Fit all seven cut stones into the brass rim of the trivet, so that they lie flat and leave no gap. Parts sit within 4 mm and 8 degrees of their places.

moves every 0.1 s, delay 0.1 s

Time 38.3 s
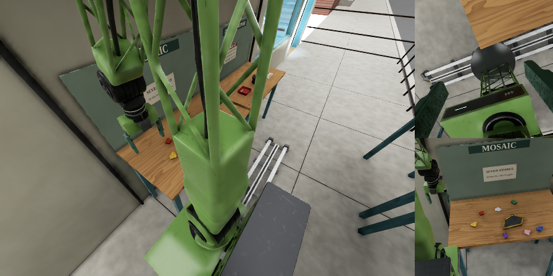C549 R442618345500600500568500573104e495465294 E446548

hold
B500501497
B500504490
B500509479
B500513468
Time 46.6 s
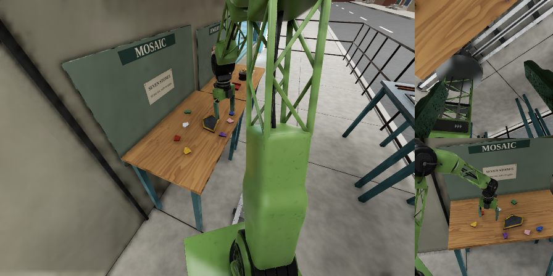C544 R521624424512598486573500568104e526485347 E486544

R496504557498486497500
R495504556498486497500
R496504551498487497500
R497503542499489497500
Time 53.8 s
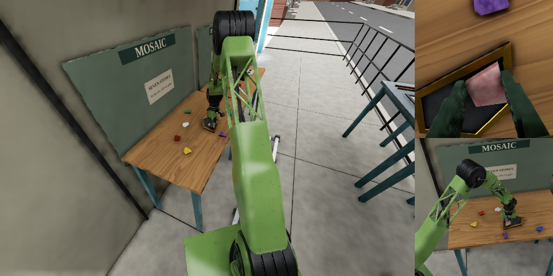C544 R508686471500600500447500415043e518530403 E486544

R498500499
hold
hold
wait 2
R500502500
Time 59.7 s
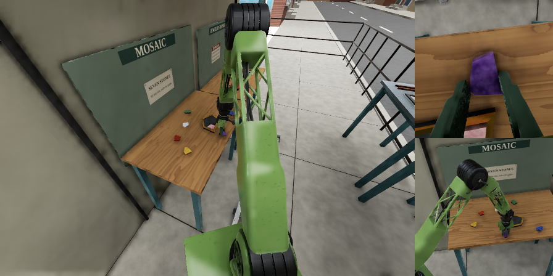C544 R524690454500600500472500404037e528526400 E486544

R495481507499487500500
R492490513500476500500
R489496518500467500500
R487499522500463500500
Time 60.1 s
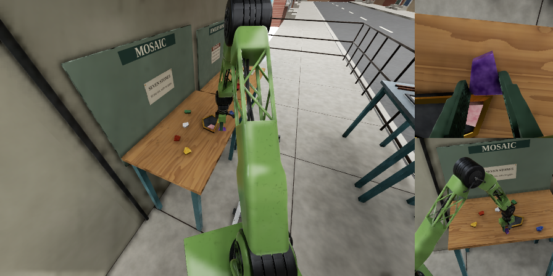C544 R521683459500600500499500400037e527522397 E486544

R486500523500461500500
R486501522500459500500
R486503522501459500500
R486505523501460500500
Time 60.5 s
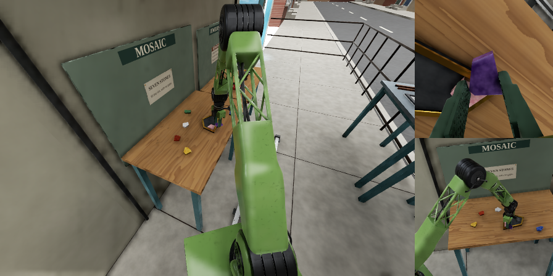C544 R515683469500600500556500417037e523526400 E486544

R487506522500460500500
R488507520500464500500
R490505517500470500500
R494503511500480500500
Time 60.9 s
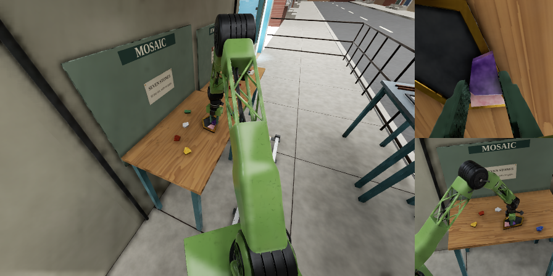C544 R509685478500600500591500460037e520532405 E486544

R497502506501490500500
R499500502501496500500
hold
hold
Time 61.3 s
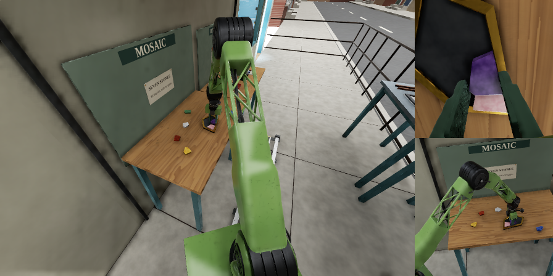C544 R508686480500600500596500473037e518534406 E486544

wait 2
R500501500
R500503500500501500500
R500504501
R500504500
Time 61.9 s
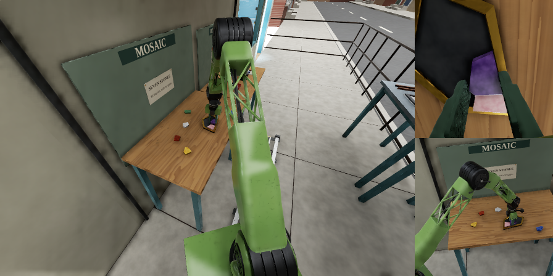C544 R508687480500600500596500473037e518535407 E486544

R500504500
R500504500
R500505500
R500505500
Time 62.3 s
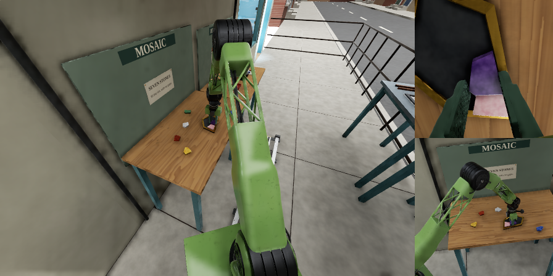C544 R508689480500600500596500473037e518536408 E486544

R500504500
R500504500
R500503499
R501502498
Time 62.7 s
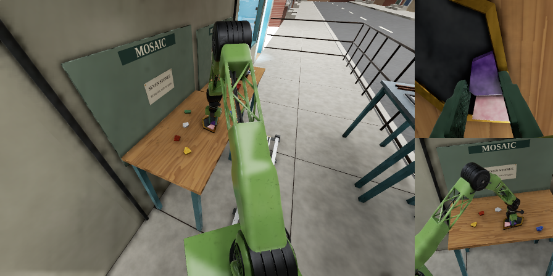C544 R508691480500600500596500473037e518537409 E486544

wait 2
R500501499
hold
R500501499500500500510
R500501499500500500506
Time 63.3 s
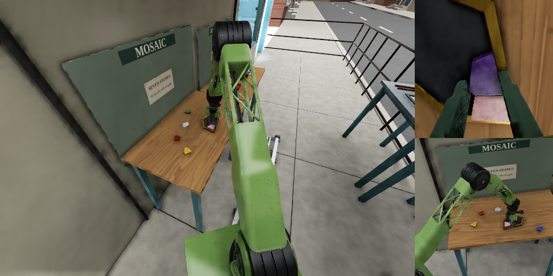C544 R508691480500600501596500473037e518537408 E486544

hold
hold
hold
hold
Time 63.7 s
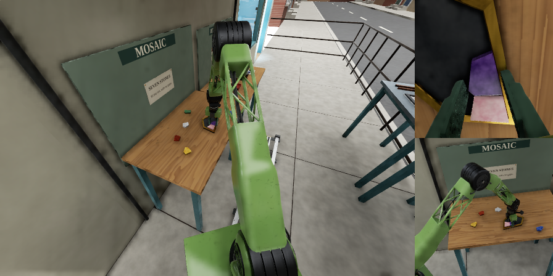C544 R508691479500600501596500473043e518537408 E486544

R500499500
R500497500
R500493500
R500485501
R498478502500500500526
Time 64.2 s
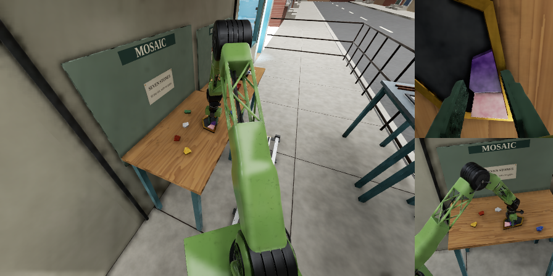C544 R508689479500600501596500473043e518536408 E486544

R490476508500499500500
R480478515499497500500
R468487525499495500500
R460495531500495500500
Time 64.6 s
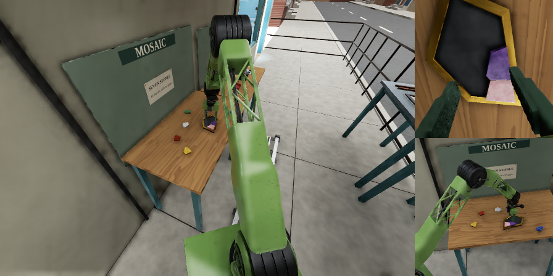C544 R502679484500600500597500476069e516533405 E486544

R455500535500494500500
R454500535500494500500
R454502536501494501500
R454504536501494501500
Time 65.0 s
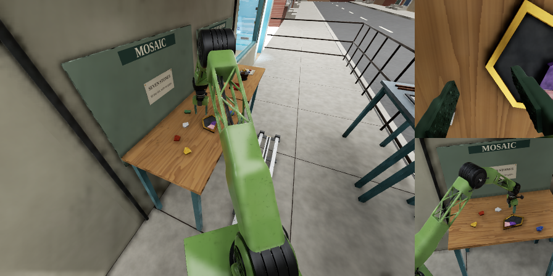C544 R483679499500600499599499484069e505543410 E486544

R454506536501494500500
R455507535501494500500
R460507531500494500500
R467506527500495500500
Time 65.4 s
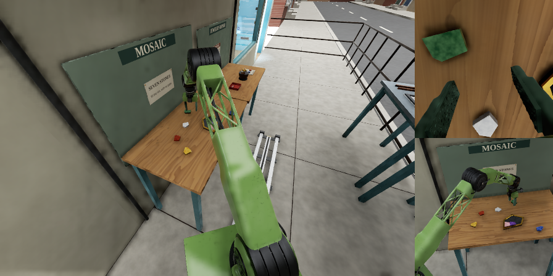C544 R463681514500600500600500494069e494559417 E486544

R477505518501497501500
R488502509
hold
hold
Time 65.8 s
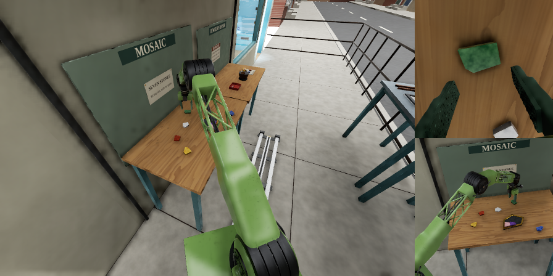C544 R454682521500600500600500497069e488571421 E486544

R500500500
hold
R500501501
R501504503
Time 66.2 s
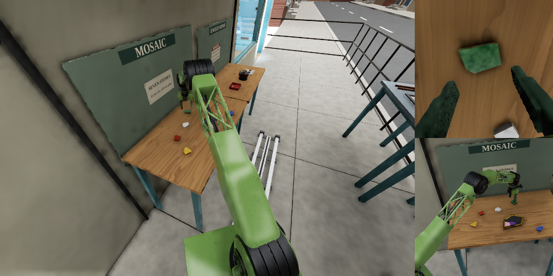C544 R454683521500600500600500497069e488571421 E486544

R501509505
R500514507500501500500
R500518507
R501518505500501500500
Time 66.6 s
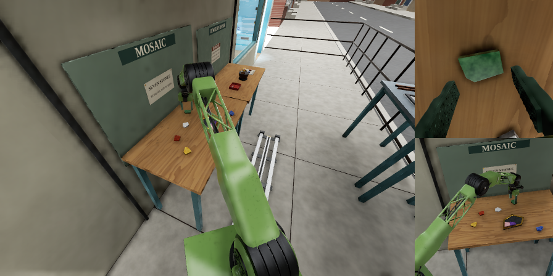C544 R455687523500600500600500496069e488575423 E486544

R501515503
R500509500
R499506500500500500481
R500502500
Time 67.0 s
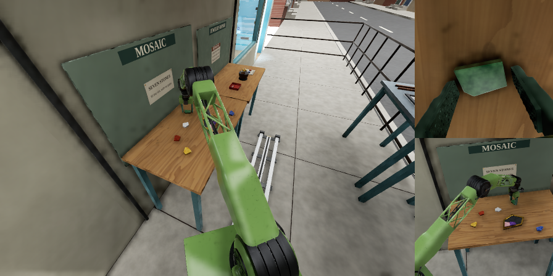C544 R455693524500600500600500496069e488580425 E486544

R500502500
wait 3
R500501500500500500495
hold
hold
R500498500
R500493500
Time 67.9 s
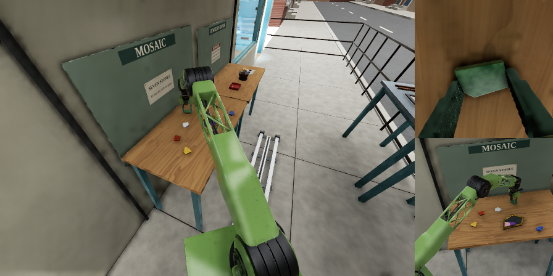C544 R455693524500600500600500496055e487580425 E486544

R500484500
R502477499
R509475495500496500500
R518477491500492500500
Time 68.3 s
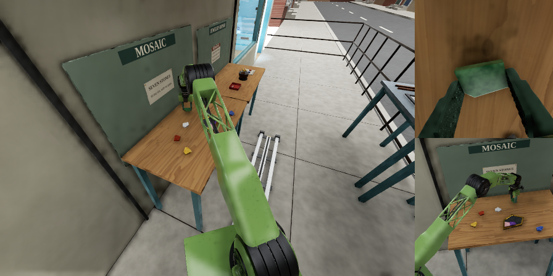C544 R456686524500600500600500496055e488577424 E486544

R533484485500487500500
R545494479499481500500
R553499474499478500500
R555502473500477499500
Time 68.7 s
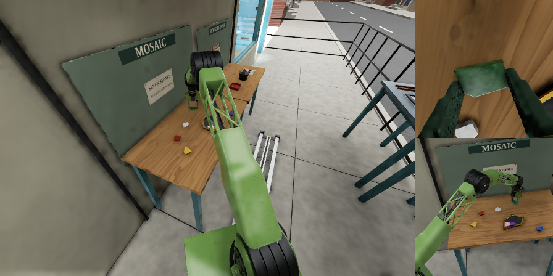C544 R471681517499600500598501520055e496563420 E486544

R556505473500477499500
R554508474499477500500
R549509476499479500500
R541507480500482500500
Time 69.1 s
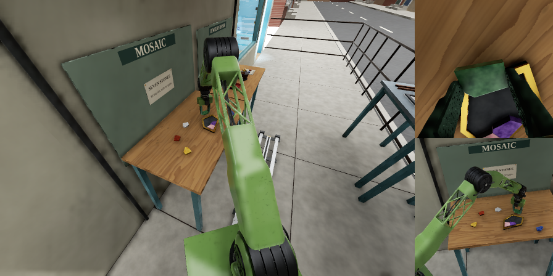C544 R495684505499600500585500552055e510550416 E486544

R527505487500488499500
R514502494500494499500
R504501497
hold
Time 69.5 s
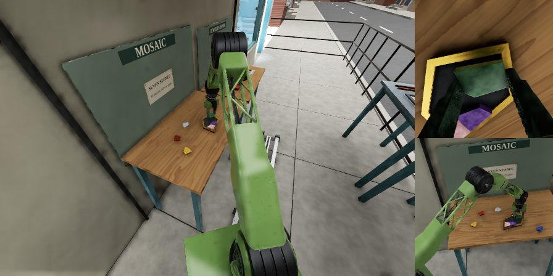C544 R505686500500600500576500565055e517546414 E486544

hold
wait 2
R500502501
R500504501
R500505500
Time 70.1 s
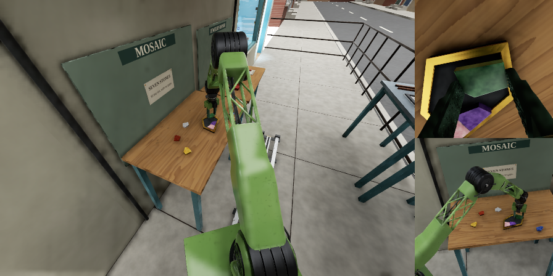C544 R505686500500600500576500565055e517546415 E486544

R500504500
R500505500
R500506500
R500505500
